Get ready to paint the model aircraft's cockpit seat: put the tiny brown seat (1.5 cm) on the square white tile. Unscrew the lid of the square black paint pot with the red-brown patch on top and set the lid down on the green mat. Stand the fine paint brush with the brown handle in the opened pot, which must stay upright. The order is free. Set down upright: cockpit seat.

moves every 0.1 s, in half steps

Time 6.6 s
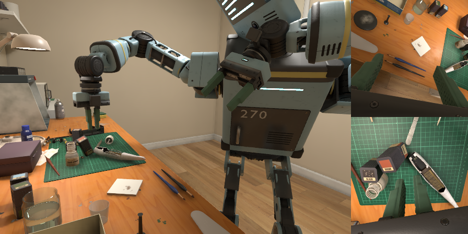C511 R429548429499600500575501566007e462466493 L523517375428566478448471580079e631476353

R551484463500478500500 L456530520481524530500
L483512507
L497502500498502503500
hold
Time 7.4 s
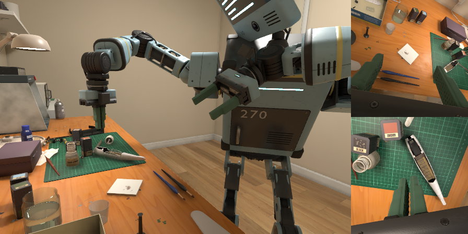C511 R435546424499600500563500577005e461466493 L518521378418553481461472588079e630483351

R470512515500432500516
R466514517500420500500
R464514519500414500513
R464514519500412500500
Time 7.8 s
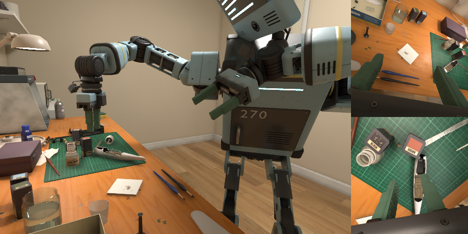C511 R427549428499600500507500600041e459472495 L518521378418553481461472588079e630483351

R464514519500414500511
R466514517500418500500
R467514516500424500504
R476510513500442500500
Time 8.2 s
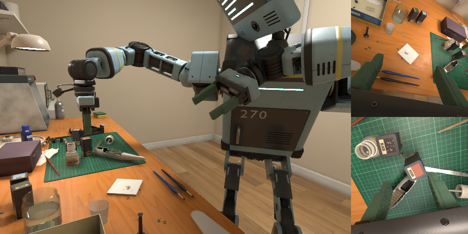C511 R419552432500600500447500585056e458477496 L518521378418553481461472588079e630483351

R486506510500464500500
R492502504500482500500
hold
hold
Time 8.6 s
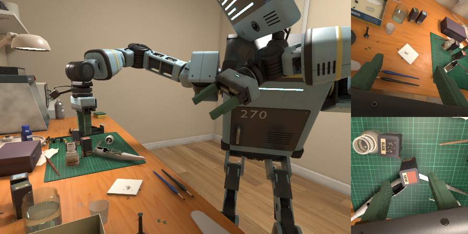C511 R417553434500600500433500574056e457478497 L517521378418553481461472588079e630483351

hold
R502516501500502500493
R503534502500500500489
R503542502
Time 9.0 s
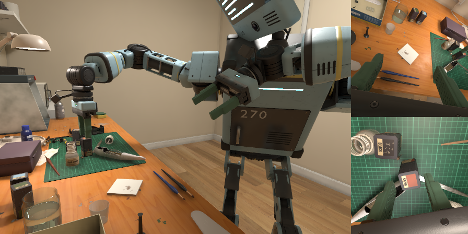C511 R418558434500600500433500574045e457479496 L518521378418553481461472588079e630483351

R503540500
R503532500
R500520500
R500510500
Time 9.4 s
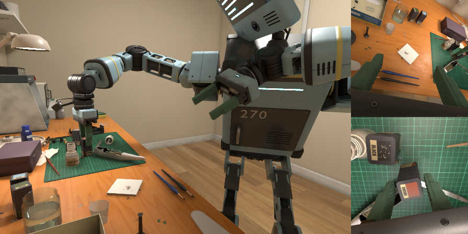C511 R418564434500600500433500574045e456481495 L518521378418553481461472588079e630483351

R500502500500500500497
hold
R500500500500500500460
R500500500500500500460
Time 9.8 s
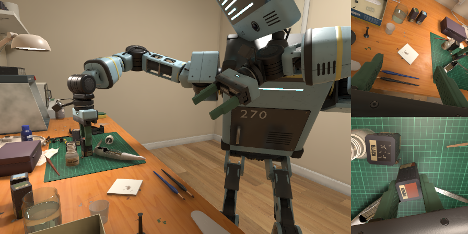C511 R418564434500600500433500574032e456481495 L518521378418553481461472588079e630483351

R500500500500500500468
hold
hold
hold
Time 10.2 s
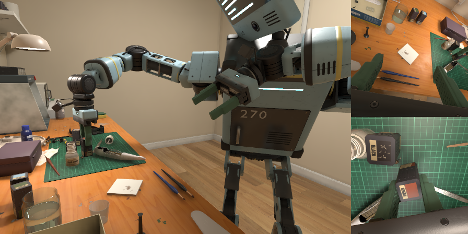C511 R418564434500600500433500574031e456481495 L518521378418553481461472588079e630483351

R500488500
R500474500
R500452500
R504436498
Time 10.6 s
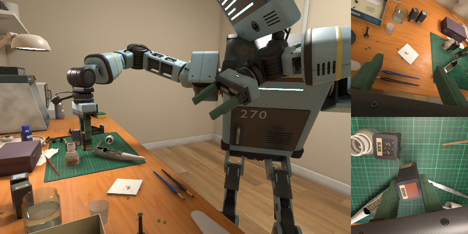C511 R418556434500600500433500574031e457479496 L517521378418553481461472588079e630483351

R523436485500492500500
R546448469502484501500 L499502502499502502497
R571460452502476501500 L489508505495506507500
R586468441500470500500 L477516508490512515495
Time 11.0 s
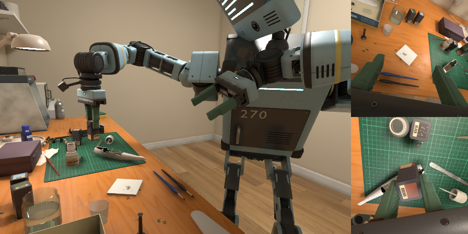C511 R430545425499600501423499564031e458476496 L516522379415550482465473590071e629485351

R590474439498470499500 L460528515483520527500
R586476441498472499500 L447536523476528537493
R568482453501478498500 L454534526477526533500e488644496
R545488468501484498500e482532477 L469524520484520523500e497666510
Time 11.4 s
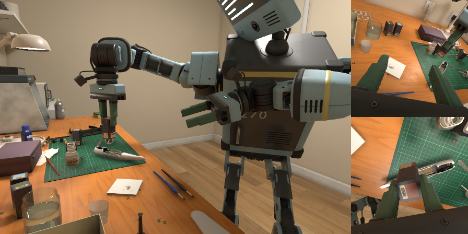C511 R447541414500600501412499548031e454481491 L506529384404527493488482598064e626507349

R533490477498488499500e486530482 L476518513489514519500e501676530
R532490479500490500500e487528481 L479518509490512517500e500658544
R529492479500490500500e485530477 L479518509488512516500e497626549
R529492479500490500500e486534475 L477518511488512516496e496592547
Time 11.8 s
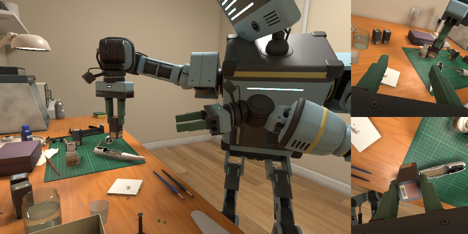C511 R454539409500600500409500541031e451487486 L501533386401514501499490599063e626540357

R532490479500488500500e490516473 L476518510490512517500e493562537
R536490477500488500500e500476473 L476516510492510514500e490540527
R539490473500488500500e510442473 L477514508492508511500e488526521
R540488472500486500500e512436469 L477512508493508510500e486518520
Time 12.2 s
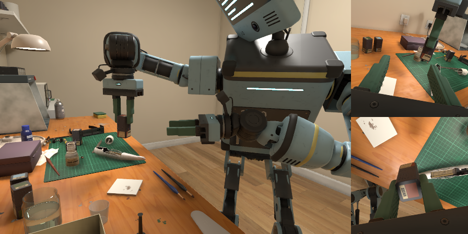C511 R462536403499600501405499532031e451483480 L496536388400504508507497600060e624550364

R541488470498486499500e512446469 L476512510495508511500e486514517
R554484462498482499500 L468514507497504508500e477510518
R572478451498476499500 L461514507498502503500e467508523
R568482455501478498500 L467510506e469504520
